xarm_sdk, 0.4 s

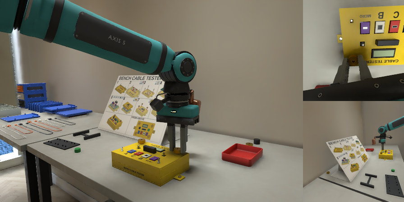R 592 -54 67, 0 0 -100, -35 94 0, 22. Camera 160 -493 281, 61 78 -13, 79 -62 -3
arm.set_servo_cartesian([591.9, -54.2, 66.7, 180.0, 0.0, -159.4])
arm.set_gripper_position(173)

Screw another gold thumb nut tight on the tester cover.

arm.set_servo_cartesian([591.4, -54.0, 66.6, 180.0, 0.0, -208.4])
arm.set_gripper_position(126)
